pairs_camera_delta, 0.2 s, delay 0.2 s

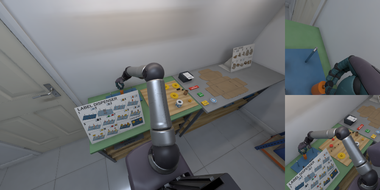R -209 -67 922, 0 67 75, -94 -26 24, 9, tips 16 35 123, 24 58 125, 6 59 125, -10 42 56, -22 42 51. Base. Camera 764, 0 -67 -75

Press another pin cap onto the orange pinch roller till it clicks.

position x=+0 y=+7 z=+8 rotation rx=+0.4 ry=-0.7 rz=+0.6 grip=-9 thumb thumb_x=+1 thumb_y=+18 thumb_z=-6 index index_x=-2 index_y=-10 index_z=-4 middle middle_x=-1 middle_y=-10 middle_z=-4 ring ring_x=+0 ring_y=+0 ring_z=+0 little little_x=+1 little_y=-1 little_z=+1 | base forward=+0 left=+0 turn_left=+0.0
